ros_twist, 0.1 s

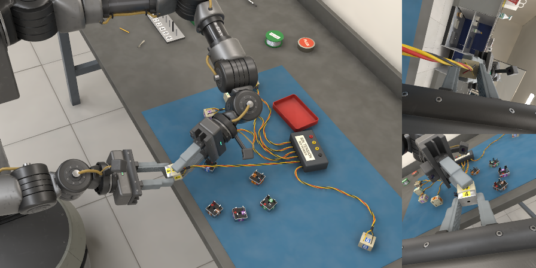R 471 400 79, 14 95 -29, 97 -19 -17, 28. L 478 432 86, 28 -91 -30, 12 -28 95, 29. Camera 1160 91 1061, -58 33 -75, 46 89 4

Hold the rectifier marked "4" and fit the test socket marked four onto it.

right_twist: {linear: {x: 0.000, y: 0.000, z: 0.000}, angular: {x: 0.00, y: 0.00, z: 0.00}}
right_gripper: {position: 0.000}
left_twist: {linear: {x: -0.003, y: -0.003, z: -0.003}, angular: {x: -0.04, y: -0.01, z: 0.00}}
left_gripper: {position: 0.000}
